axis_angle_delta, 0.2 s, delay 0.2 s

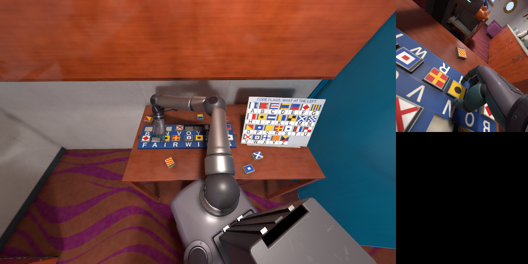R 527 73 37, -1 -1 -100, -88 47 0, 29, tips 14 16 124, 15 77 126, 7 45 63, -10 42 56, -22 42 51. Base. Camera 7 118 747, 52 -29 -81, -48 -88 0

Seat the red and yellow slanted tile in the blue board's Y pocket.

position: -3.8 0.8 3.7; rotation: -0.01 0.00 -1.00 13.5; gripper: 4.5; thumb: 0.1 -1.1 0.0; index: 0.0 1.1 0.0; middle: 0.0 -0.1 1.0; ring: 0.0 -0.2 0.7; little: 0.0 -0.2 0.6
base: 0.0 0.0 0.0
